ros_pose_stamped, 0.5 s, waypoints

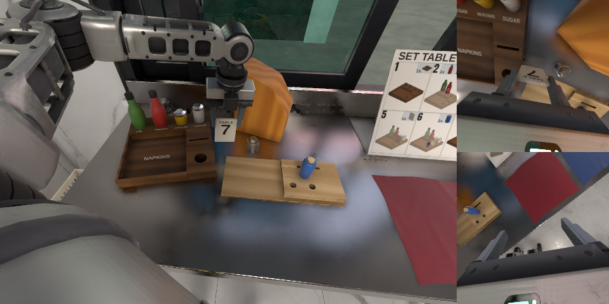R 365 -247 255, 43 0 -90, 0 -100 0, 110. L 475 283 126, 3 13 -99, 60 -80 -9, 59. Base. Head 32 47. Camera 107 43 474, 58 37 -73, 54 -84 0
right_pose: {position: {x: 0.3655, y: -0.2474, z: 0.2549}, orientation: {x: 0.975, y: 0.001, z: 0.223, w: 0.001}}
right_gripper: {position: 0.1100}
left_pose: {position: {x: 0.4751, y: 0.2827, z: 0.1257}, orientation: {x: -0.947, y: -0.315, z: -0.032, w: 0.056}}
left_gripper: {position: 0.0590}
base: {forward: 0.0000, left: 0.0000, turn_left: 0.000}
head: {pan: 0.565, tilt: 0.820}

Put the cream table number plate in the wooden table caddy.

right_pose: {position: {x: 0.3655, y: -0.2473, z: 0.2548}, orientation: {x: 0.975, y: 0.001, z: 0.223, w: 0.001}}
left_pose: {position: {x: 0.4547, y: 0.3641, z: 0.1220}, orientation: {x: -0.936, y: -0.344, z: -0.023, w: 0.074}}
left_gripper: {position: 0.0531}
base: {forward: -0.0001, left: 0.0000, turn_left: 0.000}
head: {pan: 0.562, tilt: 0.818}
